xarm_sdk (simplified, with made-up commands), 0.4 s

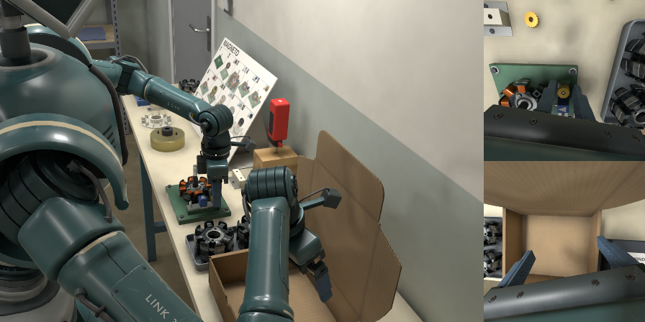R 417 -178 149, 36 10 -93, 26 -97 0, 110. L 391 229 46, 1 0 -100, -21 -98 0, 29. Base. Camera 95 -741 720, 30 82 -49, 94 -33 3
right.set_servo_cartesian([417.0, -178.0, 148.7, -179.9, -21.8, 15.0])
right.set_gripper_position(850)
left.set_servo_cartesian([390.7, 228.6, 46.1, -179.7, -0.3, -11.9])
left.set_gripper_position(227)
base.move(0.0, 0.0, 0.0)

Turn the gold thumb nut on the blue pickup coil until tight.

right.set_servo_cartesian([417.0, -178.1, 148.6, -179.9, -21.7, 15.0])
left.set_servo_cartesian([389.7, 233.1, 46.3, -180.3, -0.2, 41.5])
left.set_gripper_position(153)
base.move(0.1, 0.0, 0.0)
